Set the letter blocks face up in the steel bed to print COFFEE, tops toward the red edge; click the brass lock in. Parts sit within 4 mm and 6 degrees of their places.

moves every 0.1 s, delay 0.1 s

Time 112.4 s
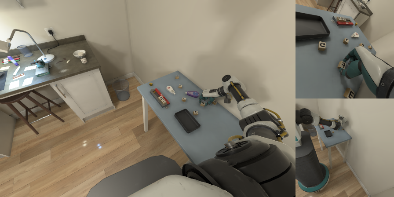C551 R598668377499600500413499550012t515527624i515565625m506543574r490540566l479539560e597596295 E477550

Rt501513497i502487496m500500497
R499492499t501514496i502486496m500500497r500500497l501501497
R499482499m500500497r500500497
R497472502501503500500m500500497l501500498
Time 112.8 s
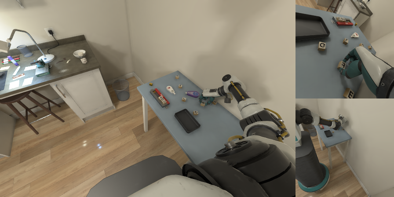C551 R598666377499600500413499550011t515528624i516564625m506543570r490540562l479539556e597596295 E477550

R492467507501508500500m500500497r500501497l500500498
R487470513501513501500
R483481517500518501500m500500497r500501497l500500498
R481492518501520501500
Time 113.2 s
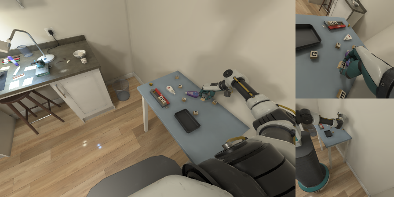C551 R595655381499600501420499561011t515528624i516564625m506544567r490541559l479540554e603589292 E477550

R479497518501521501500m500500497r500501498l500501498
R479499517501520501500
R479499515501520501500
R478498514502520501500m500501499r500501499l500501499
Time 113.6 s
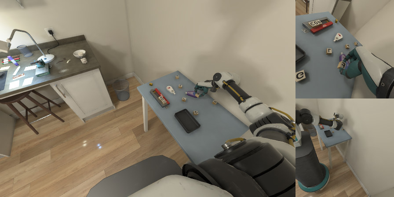C551 R587654389498600502441497581011t515528624i516564625m506544564r490542557l478541552e602593290 E477550

R477498513502521501500
R476498512502521500500
R475498511501521500500
R474499510502520500500
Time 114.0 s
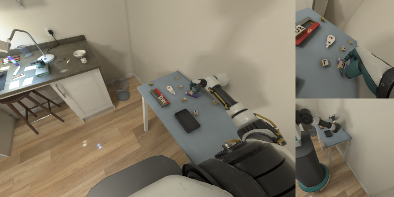C551 R578654394498600505466495594011t515528624i516564625m506545563r490542556l478541551e596602289 E477550

R474498509502521500500
R474498507502521500500
R473498506502521500500
R472499505501520499500
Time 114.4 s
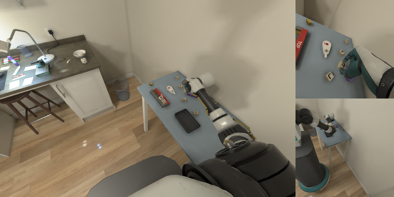C551 R568654398499600507495493600011t515528624i516564625m506545563r490542556l478541551e584614290 E477550

R471499504501520499500
R470498503501520499500
R469499502502521499500
R469499500502521499500
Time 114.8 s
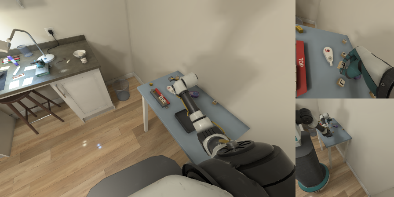C551 R557654400501600509523491597011t515528624i516564625m506545563r490542556l478541551e566623293 E477550

R468499499501521499500
R468498498501520499500
R467498497501520499500
R466498495501520499500
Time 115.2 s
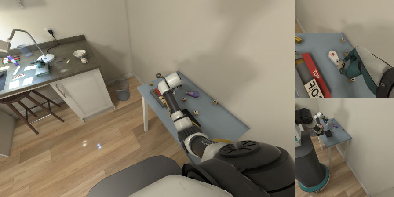C551 R544655399505599510550489586011t515528624i516564625m506545563r490542556l478541551e546626295 E477550

R465498494501520499500
R464499493501520498500
R463499492501520498500
R465501491501519499500
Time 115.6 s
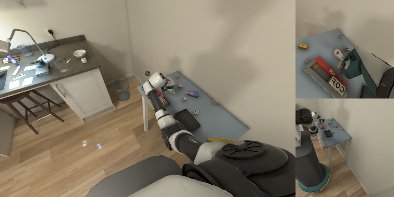C551 R530655397509599509572487568011t515528624i516564625m506545563r490542556l478541551e528624298 E477550

R470505491501517499500
R479510493501512499500
R489513496
R497512498
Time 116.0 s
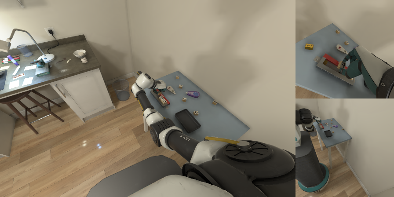C551 R520658394513599508584485551011t515528624i516564625m506545563r490542556l478541551e516619300 E477550

Rt502513497r499501500
R500500499500500500500
hold
hold
